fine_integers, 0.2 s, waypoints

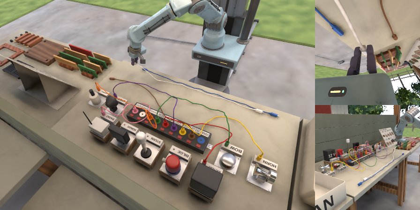R 590 -313 99, 10 -25 -96, 97 -20 16, 15. Camera 1246 317 768, -51 -38 -77, -51 86 -9
59040,-31272,9932,22478,17907,-1147,1511

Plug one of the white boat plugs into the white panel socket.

62468,-27837,12244,24103,16477,1442,41
